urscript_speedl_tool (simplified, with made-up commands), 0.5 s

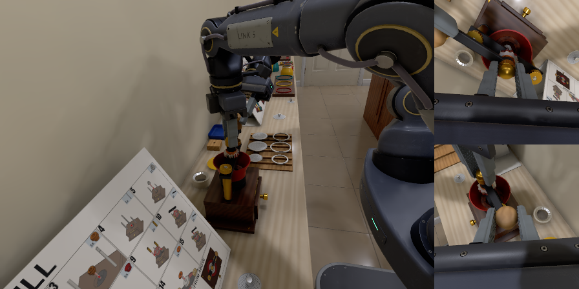R 29 267 598, -47 64 -60, -79 0 62, 29. L 6 277 507, 0 100 0, 26 0 -97, 24. Base. Camera 1285, -5 50 87, 100 9 0

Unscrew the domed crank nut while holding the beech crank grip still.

right: speedl(in_tool([0.000, 0.000, 0.000, 0.00, 0.00, 0.00]), a=5)
right: rq_move(214)
left: speedl(in_tool([0.000, 0.001, 0.000, 0.00, 0.00, -2.09]), a=5)
left: rq_move(220)
set_base([0.000, 0.000, 0.000])
